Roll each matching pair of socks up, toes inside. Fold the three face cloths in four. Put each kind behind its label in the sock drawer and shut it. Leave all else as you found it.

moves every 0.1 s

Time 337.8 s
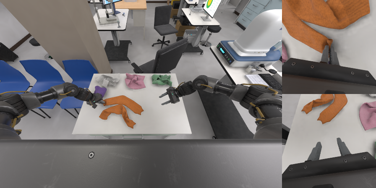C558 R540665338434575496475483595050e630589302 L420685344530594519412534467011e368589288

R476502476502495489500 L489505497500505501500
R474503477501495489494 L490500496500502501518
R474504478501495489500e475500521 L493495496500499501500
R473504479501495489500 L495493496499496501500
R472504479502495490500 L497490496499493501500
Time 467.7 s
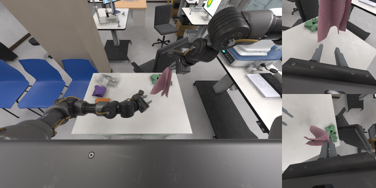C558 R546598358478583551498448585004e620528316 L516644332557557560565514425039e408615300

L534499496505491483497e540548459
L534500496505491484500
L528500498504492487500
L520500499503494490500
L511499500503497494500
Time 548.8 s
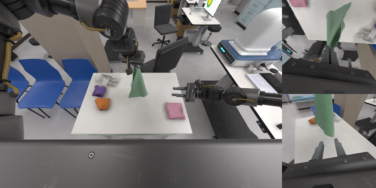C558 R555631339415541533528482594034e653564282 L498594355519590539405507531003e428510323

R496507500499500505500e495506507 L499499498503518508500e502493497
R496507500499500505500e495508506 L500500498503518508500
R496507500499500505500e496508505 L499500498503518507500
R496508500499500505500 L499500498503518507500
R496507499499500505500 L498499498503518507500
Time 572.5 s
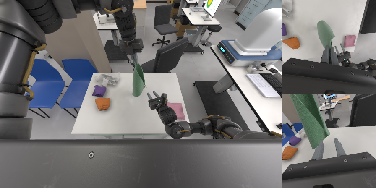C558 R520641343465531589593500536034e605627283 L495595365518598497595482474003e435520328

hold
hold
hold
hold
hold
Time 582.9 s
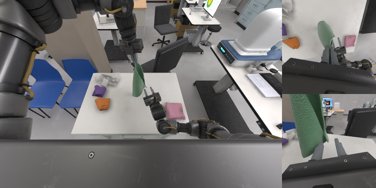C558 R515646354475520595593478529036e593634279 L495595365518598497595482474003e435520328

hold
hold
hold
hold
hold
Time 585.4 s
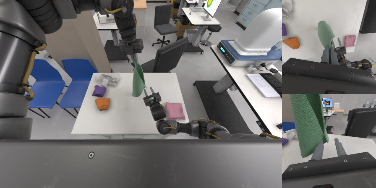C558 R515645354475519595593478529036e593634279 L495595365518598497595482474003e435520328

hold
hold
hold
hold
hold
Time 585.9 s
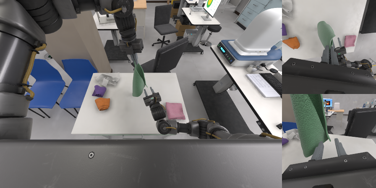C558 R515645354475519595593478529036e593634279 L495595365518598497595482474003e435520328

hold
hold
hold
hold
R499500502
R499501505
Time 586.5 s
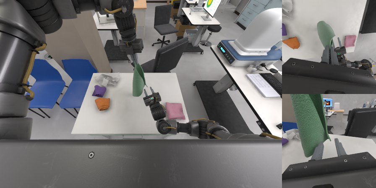C558 R515646355475519595593478529036e593634279 L495595365518598497595482474003e435520328

R498501509e499496509
R497502511
R497502512
R497502512
R497501512
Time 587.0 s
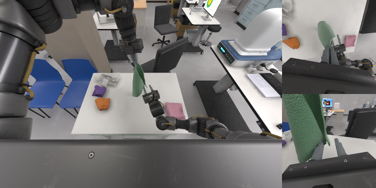C558 R513646360475519595593478529036e591632283 L495595365518598497595482474003e435520328

R497501512
R498501510
R499501507
R499500503
hold
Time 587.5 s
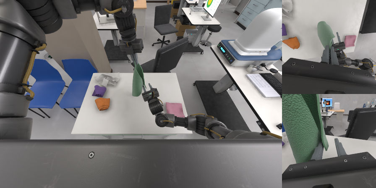C558 R513647364475519595593478529036e590631285 L495595365518598497595482474003e435520328

hold
R500500500
hold
hold
hold
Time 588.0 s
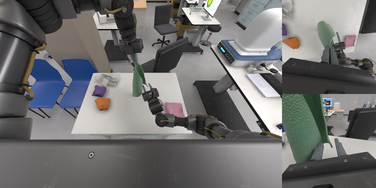C558 R513647364475519595593478529036e590631285 L495595365518598497595482474003e435520328

hold
hold
hold
hold
hold
hold
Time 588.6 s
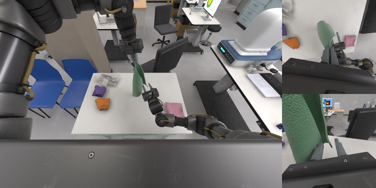C558 R513647364475519595593478529036e590631285 L495595365518598497595482474003e435520328

hold
hold
hold
hold
hold
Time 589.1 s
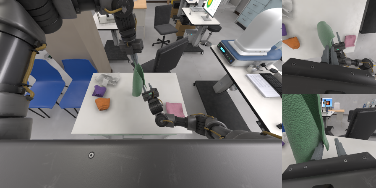C558 R513647364475519595593478529036e590631285 L495595365518598497595482474003e435520328

hold
hold
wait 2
R501499502
R502499505500500500497
R503499507
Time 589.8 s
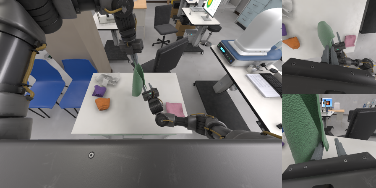C558 R513647365475519595593478529036e591631285 L495595365518598497595482474003e435520328

R503500507
hold
hold
hold
R500500500500500500467
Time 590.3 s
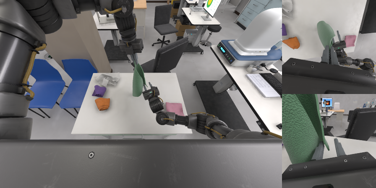C558 R514647367475519595593478529033e591630286 L495595365518598497595482474003e435520328

R500500500
hold
hold
hold
hold
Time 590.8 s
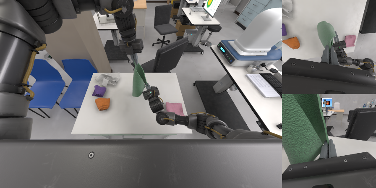C558 R514647367475519595593478529003e591630286 L495595365518598497595482474003e435520328

hold
hold
hold
hold
hold
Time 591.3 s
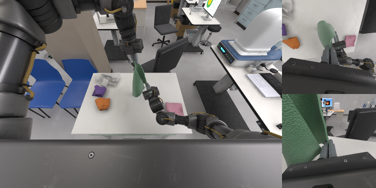C558 R514647367475519595593478529003e591630286 L495595365518598497595482474003e435520328

hold
hold
hold
hold
hold
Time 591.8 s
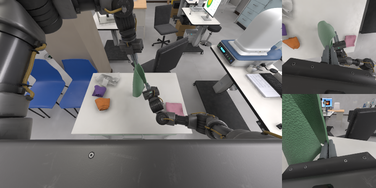C558 R514647367475519595593478529003e591630286 L495595365518598497595482474003e435520328

hold
hold
hold
hold
hold
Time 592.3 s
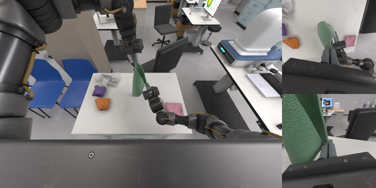C558 R514647367475519595593478529003e591630286 L495595365518598497595482474003e435520328

hold
hold
hold
hold
hold
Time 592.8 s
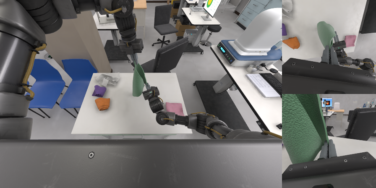C558 R514647367475519595593478529003e591630286 L495595365518598497595482474003e435520328

hold
hold
hold
hold
hold
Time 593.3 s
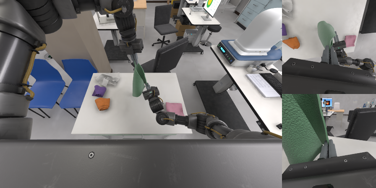C558 R514647367475519595593478529003e591630286 L495595365518598497595482474003e435520328

hold
hold
hold
hold
hold
hold
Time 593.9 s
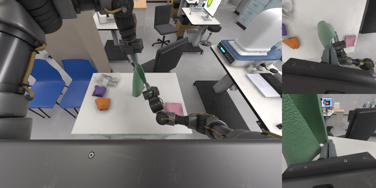C558 R514647367475519595593478529003e591630286 L495595365518598497595482474003e435520328

R503497499499498498500 L499499499501502500500
R506494499497496496500 L497499499503505499500
R510491498496494493500 L495499498505509499500
R512488498495492491500e532479514 L494499498507512499500
R514487497494491490500 L494499497508513498500
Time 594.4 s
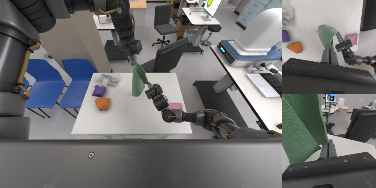C558 R518643366470527591588471538003e600626289 L493595364519598502590484461003e431519327

R515486497493491490500 L494499498508513498500e481495496
R514487497493491490500 L495500497508513498500e483495496
R513486498493491490500 L495500497508513498500
R513486498493491490500 L495501497508514498500
R512486497493490490500 L495502498508514498500
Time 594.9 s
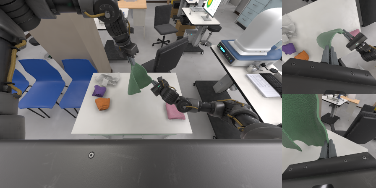C558 R524636365463543582575462554003e616611296 L491595363523597511579488439003e422518326

R512487496493490489500 L495504498508513499500
R512488496493491489500 L496504498508513499500
R513489497493491490500 L496505498508513498500
R513489497493491490500 L497505498508513498500
R512489497492491489500 L496507497507513498500
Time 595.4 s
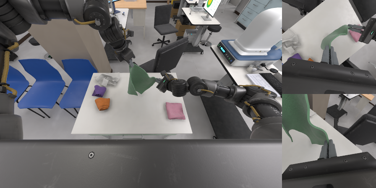C558 R530630363460557571559456568003e626592304 L489598362529594519563496422003e414520324

R511489498492491489500 L497507497508514498500
R512490498492491489500 L497509497508514498500
R511491497493491489500 L498509498508513498500
R510490497493491489500 L498510498508513499500e488506498
R510491497493491489500 L499510497508513499500
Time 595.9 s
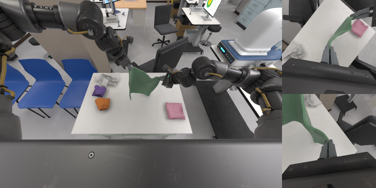C558 R536625362461570560541455579003e626574312 L488602361536591523545505411003e407524323

R509491497492492490500 L498511497508513498500
R509491497492492490500 L499513497508513498500
R508491497493491489500 L499513498508513498500
R508491497493491489500 L500514498508513498500
R508492497493491490500e492475509 L501514498508513498500
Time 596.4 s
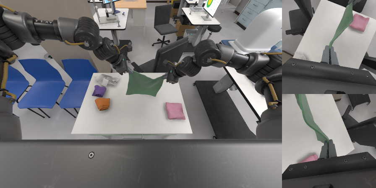C558 R540621361468583545521459589003e623562318 L488608360544586527525517405003e401530323

R507492497493491490500e491471509 L501514498508513498500
R507492497494491489500e488468510 L502515498508514499500
R506492497494492490500e487468510 L501515497507513499500
R505494497494493492500e489473507 L501514498506511499500
R504494498496495494500e490477505 L500509499505508498500
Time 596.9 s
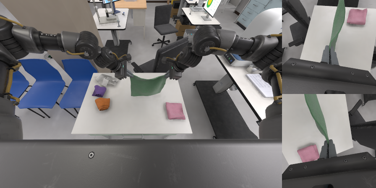C558 R544617359477592531501468595003e618548322 L489616359552581527503529404003e397538322

R502497499498497496500e494487503 L500504499503504499500
hold
L501500499
R501499500
hold
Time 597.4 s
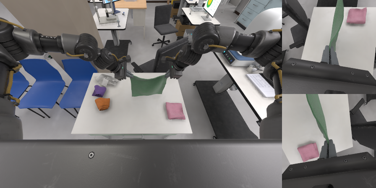C558 R544617359479593530498469595003e616545322 L488617359553581527502531405003e396539322

hold
hold
hold
hold
hold
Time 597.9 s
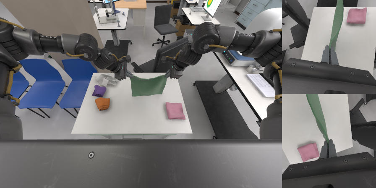C558 R544616359479593530498469595003e616544322 L488617359553581527502531405003e396539322

hold
hold
hold
hold
hold
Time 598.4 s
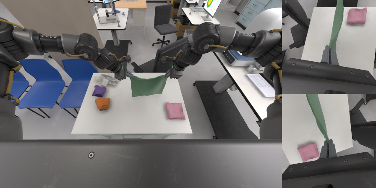C558 R544616359479593530498469595003e616544322 L488617359553581527502531405003e396539322

hold
hold
hold
hold
hold
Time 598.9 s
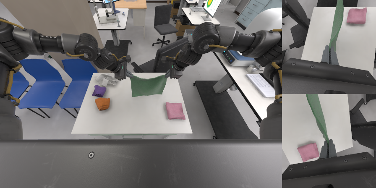C558 R544617359479593530498469595003e616544322 L488617359553581527502531405003e396539322

hold
hold
hold
R500504496499500500500 L499504497
R500509493 L498509493499500500500
R500515488498499500500 L497515488
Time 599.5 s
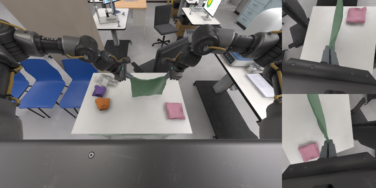C558 R544619358479593530499469595003e616545322 L488619357553581526502530405003e395540322

R500519485497499500500 L497517485498500500500
R500520482497500500500 L497519482498501500500e496510499
R500519481497500500500 L498518481497501500500
R500517479497500500500 L498517480497500500500
R500516478497500500500 L499516479497500500500
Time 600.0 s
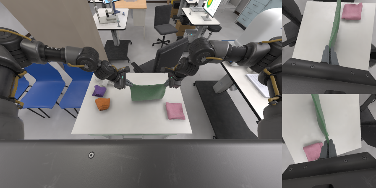C558 R544628350479594525498474596003e617552322 L487627349553582523501526404003e394546321

R501515478497500500500 L499516477497500500500
R501514477497500500500 L499515476497500500500
R501514476496499500500 L499514476497500500500
R501513476496500500500 L500513477497501500500
R501514476496500500500 L500514476496501501500e503507501
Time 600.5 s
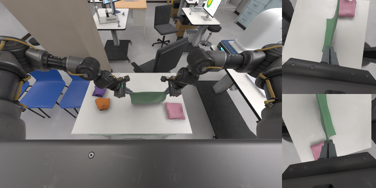C558 R545635338479596520498479598003e618557321 L487635338553583519502522402003e393552321

R500513476496500500500 L500513476496500501500e504507501
R500512476496500500500 L500512476496500501500e503507501
R500512475496500500500 L500512475496500501500e502509501
R500512475496500500500 L500512475496500501500e504507502
R500511475495499500500 L500512475495500502500e506510502
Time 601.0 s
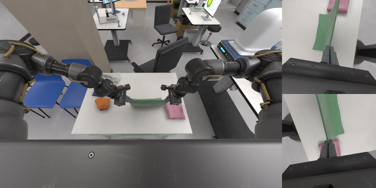C558 R545641327479597514499485599003e618561321 L487641326552584514501515401003e394556322

R500510475495499500500 L500510475495500502500e505509502
R500511475495500500500 L500510475495500501500e506508501
R500510475496500500500 L500510475496500501500e504510501
R500510474496500500500 L500510474496500501500e504511501
R500509474497500500500 L500509474497500500500e502512500
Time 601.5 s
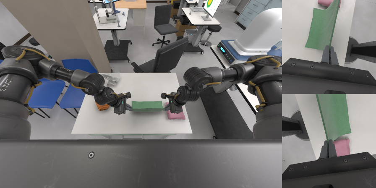C558 R545647313479597507498493600003e618566320 L487647312550586507501507400003e396561322

R500509474496500500500e495503502 L500509474497500500500
R500509474496500500500e494498504 L500509474497500500500
R500508475497500500500e493500504 L500508474496500500500
R501507474497500500500 L500508474496500500500
R500507474496500500500 L500507475497500500500
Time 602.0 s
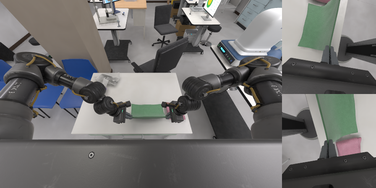C558 R545650301479598502498497600003e615568321 L488650301550587503502502400003e398567322

R500506479 L500506479498500500500
R500504484498500500500 L500504485498500500500
R500502492 L499502491
hold
hold
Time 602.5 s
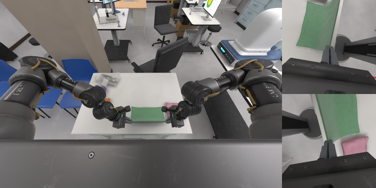C558 R545652295479598500498500600003e613571321 L488652294550586501502500400003e399571321

hold
hold
R500501503499500500500 L501502504499500500500
R500503508498500500500 L501504508498500500500
R500506513497500500500 L502506513496500500500
R500507517496500500500 L503507517496500500500
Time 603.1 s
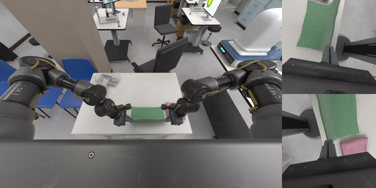C558 R545653298479598497498502600003e615572320 L488654297550587499502498400003e398571321

R500508519495500500500 L503508520496501500500
R500508519495500500500 L502509520495501500500
R500509519495500500500 L501509519495500500500e502498501
R500510519495500500500 L501509519495500500500e503497502
R500509519495500500500 L501509519495500500500e504499502
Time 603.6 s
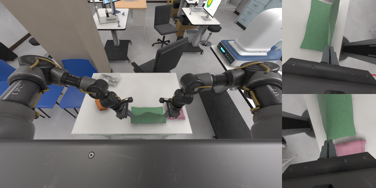C558 R545659308479597488498512599003e617572319 L489659307550586491501489401003e398570322

R500509518495501500500 L500510519494500500500e504500502
R500509518494501500500 L500510518494500500500
R500510518494500500500 L499510518494500500500
R500511518494500500500 L500510518494500500500
R500511517494500500500 L500511517494500500500
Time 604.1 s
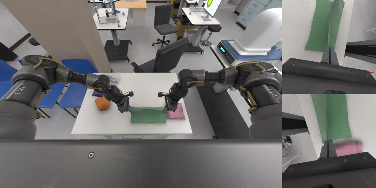C558 R545663317479595479499522598003e615573320 L489663317550585482501479402003e401571323

R499512517494500500500 L500512516493500500500
R500513516494500500500 L500513516493499500500
R500515515493500500500 L500514516493500500500
R500515514493500500500 L500515514494500500500
R500516513494500500500 L500516513494500501500
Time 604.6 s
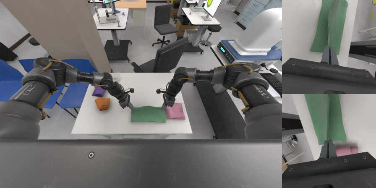C558 R545670324479593469498532595003e608577323 L489670324551582473501468405003e406575324

R500516512494500499500 L500517512494500501500
R500517511494500500500 L500517511494500500500
R501518511493500500500 L499518510493500500500
R501519510494500500500 L498518510494500500500
R500518509494500500500 L499519508494500500500
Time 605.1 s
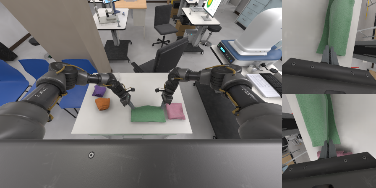C558 R545679330480588458498543590003e597582325 L488679329550578464501457410003e415581324

R501515506495500499500 L499516507495499500500
R501512504496500499500 L500512504496499500500
L500506502
hold
R500500500
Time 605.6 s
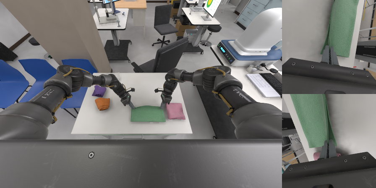C558 R545683332480587454499547588003e590585326 L488683331551577461501454411003e420585324

hold
hold
hold
R500499497500500500512 L500499497499501500512
R500497495500500500516 L499498495499501500516
R500495496e505493501 L499495496
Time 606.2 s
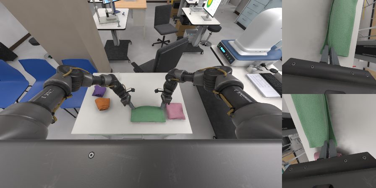C558 R545683330480587454499547588011e591585326 L488683330550576460500453412013e419585324

R500492498499500500515e503492501 L498493498500500500514
R501490500 L497491500
R502489501 L496490501
R503488503 L495488502
R503486505500500500503 L494487504
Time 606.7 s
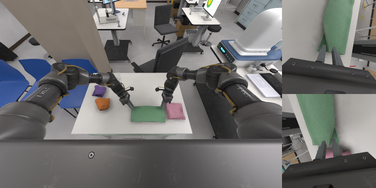C558 R546678331480586453499547588020e593581327 L486679330550576460501453412020e416582325

R503484506 L493486506e494486503
R503483508 L492485507500500500503
R503485508 L492487507
R503489507 L493490506
R502494504
